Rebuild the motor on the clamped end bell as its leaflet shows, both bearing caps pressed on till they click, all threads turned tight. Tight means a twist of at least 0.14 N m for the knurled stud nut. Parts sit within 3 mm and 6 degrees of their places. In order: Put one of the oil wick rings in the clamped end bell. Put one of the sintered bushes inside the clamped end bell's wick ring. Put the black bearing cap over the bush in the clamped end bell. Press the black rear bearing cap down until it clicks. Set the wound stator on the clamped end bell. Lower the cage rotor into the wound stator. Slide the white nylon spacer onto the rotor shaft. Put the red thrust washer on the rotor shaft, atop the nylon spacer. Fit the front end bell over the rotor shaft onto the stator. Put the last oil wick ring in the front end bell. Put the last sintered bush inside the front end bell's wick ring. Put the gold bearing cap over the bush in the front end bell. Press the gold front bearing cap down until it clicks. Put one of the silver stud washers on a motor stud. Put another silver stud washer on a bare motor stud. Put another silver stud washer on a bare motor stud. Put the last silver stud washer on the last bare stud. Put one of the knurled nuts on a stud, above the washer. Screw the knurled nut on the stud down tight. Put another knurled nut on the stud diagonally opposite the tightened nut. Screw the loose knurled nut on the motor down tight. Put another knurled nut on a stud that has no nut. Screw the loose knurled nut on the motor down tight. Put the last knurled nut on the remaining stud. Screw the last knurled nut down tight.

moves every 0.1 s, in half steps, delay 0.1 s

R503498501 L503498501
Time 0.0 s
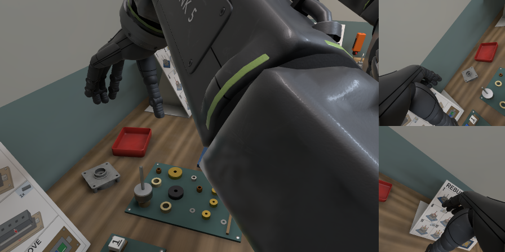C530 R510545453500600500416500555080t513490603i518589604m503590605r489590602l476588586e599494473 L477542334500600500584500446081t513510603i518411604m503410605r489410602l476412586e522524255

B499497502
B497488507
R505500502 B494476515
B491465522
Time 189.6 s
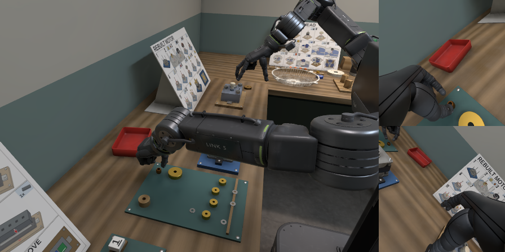C530 R555578465500600500400500510080t513489603i520588605m506590605r492534556l482533550e624523523 L478610384512597521587500450010t512477604i513444605m505464562r492466555l482467550e556555325

hold
L502506500e495500508
L502514500e493504509
L502522500e493508509
L502526500
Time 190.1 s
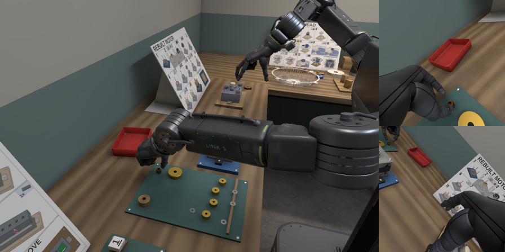C530 R555578465500600500400500510080t513489603i520588605m506590605r492534556l482533550e624523523 L478611384512597521587500450010t512477604i513444605m505464562r492466555l482467550e556555325

L504522500
L504518500
hold
L502504500498500500500
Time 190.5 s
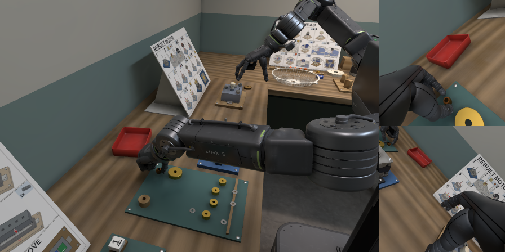C530 R555578465500600500400500510080t513489603i520588605m506590605r492534556l482533550e624523523 L478615384512597521587500450010t512477604i513444605m505464562r492466555l482467550e556556326

hold
Lt500497500i500503500
Lt500495500i500505500
Li500505500
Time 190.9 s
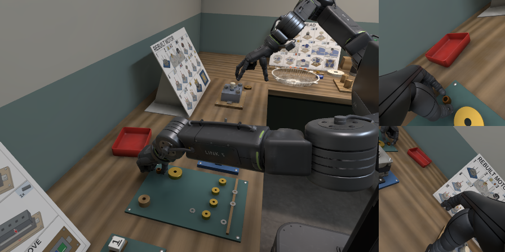C530 R555578465500600500400500510080t513489603i520588605m506590605r492534556l482533550e624523523 L478616384512597521587500450010t512477604i513445605m505464562r492466555l482467550e555557326

Lt500495500i500506500
Lt500499500i500502500
Lt501495498i501506498m500500499l500500499
Lt501493497i501507497m500500497r500500497l500500498
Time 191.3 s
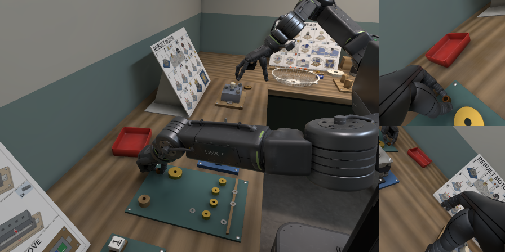C530 R555578465500600500400500510080t513489603i520588605m506590605r492534556l482533550e624523523 L478616384512597521587500450004t512473605i513449606m505464562r492466555l482467550e555556326

Lt501491498i501508498
Lm500500497l501500498
Lm500500497r500500498l501500498
Li501508497r500500498
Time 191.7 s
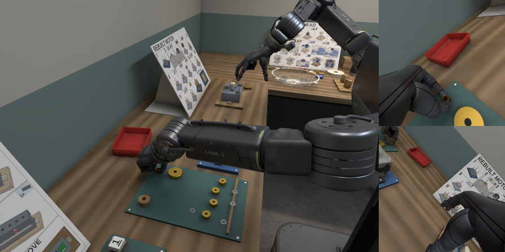C530 R555578465500600500400500510080t513489603i520588605m506590605r492534556l482533550e624523523 L478616384512597521587500450003t513472605i513450606m505463559r492466552l482467548e555556326

hold
Lm500500498r500499498l500500498
L504492500
L504482500
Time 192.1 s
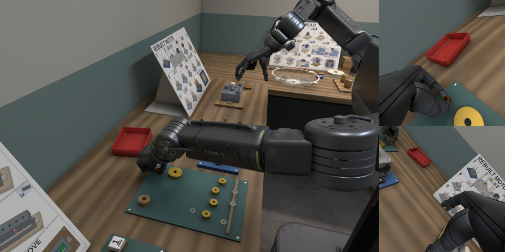C530 R555578465500600500400500510080t513489603i520588605m506590605r492534556l482533550e624523523 L478616384512597521587500450003t513472605i513450605m505463557r492466550l483467546e555556326

L508468503
L512454505
L527438513
L550422521e519450476
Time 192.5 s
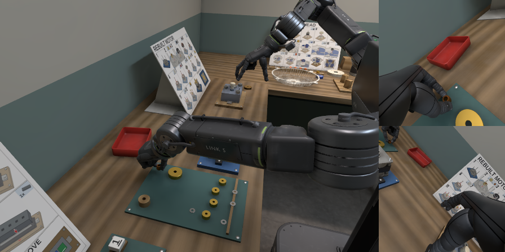C530 R555578465500600500400500510080t513489603i520588605m506590605r492534556l482533550e624523523 L479612385512597521587500450003t513472605i513450605m506463555r492465549l482467545e556555325

L573416534
L592420542
L604428547
L609434550
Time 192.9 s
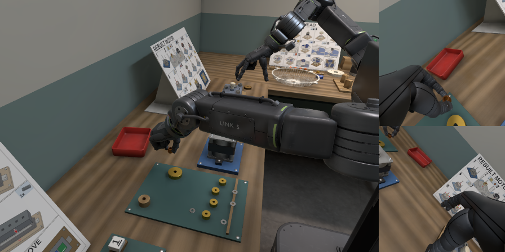C530 R555578465500600500400500510080t513489603i520588605m506590605r492534556l482533550e624523523 L488600389511597521587500451003t513472605i513450605m506463555r492465549l482467545e560546320

L611436550e528456479
L613438550e526456485
L609442550e521460490
L600450545e517466496
